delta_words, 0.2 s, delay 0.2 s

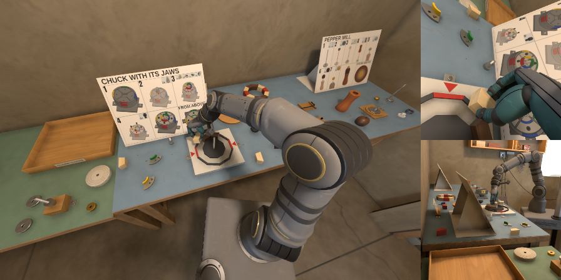R -55 502 386, 11 99 -4, -93 12 34, 19, tips 13 23 105, 16 54 105, 4 54 106. Base. Camera 1430, 0 81 59, 100 0 0

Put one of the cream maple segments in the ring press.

R right 2 down 10 tipnear 1 ccw 1 close 15t503527489i500482493m500490496
